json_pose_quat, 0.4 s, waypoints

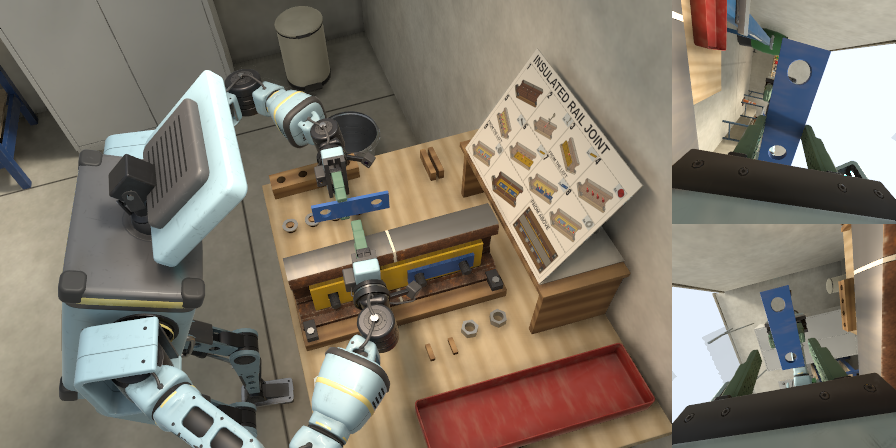R 499 -54 346, 0 100 0, 0 0 -100, 66. L 481 37 345, 1 -100 1, 1 1 100, 50. Base. Camera 462 -753 1316, 0 61 -79, 98 -15 -12
{"right": {"position": [0.499, -0.054, 0.346], "rotation": [0.708, -0.707, 0.001, 0.001], "gripper": 0.066}, "left": {"position": [0.481, 0.037, 0.345], "rotation": [0.709, 0.705, 0.009, 0.001], "gripper": 0.050}, "base": [0.000, 0.000, 0.000]}

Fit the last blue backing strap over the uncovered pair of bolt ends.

{"right": {"position": [0.501, -0.055, 0.346], "rotation": [0.707, -0.707, 0.002, 0.001]}, "left": {"position": [0.483, 0.038, 0.346], "rotation": [0.709, 0.705, 0.010, 0.000], "gripper": 0.035}, "base": [-0.051, -0.024, 0.075]}
